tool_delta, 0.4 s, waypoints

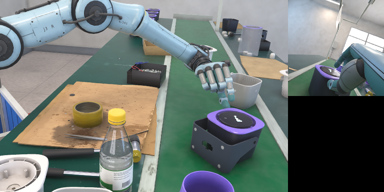R 258 328 758, 22 63 -75, -9 -75 -66, 25, tips 18 25 148, 18 85 149, 7 52 88, -12 48 79, -25 46 71. Camera 448, 2 40 92, 100 -5 0

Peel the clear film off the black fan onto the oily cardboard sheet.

R498505509500500500501t500500500i500500500m500500500r500500501l501500500
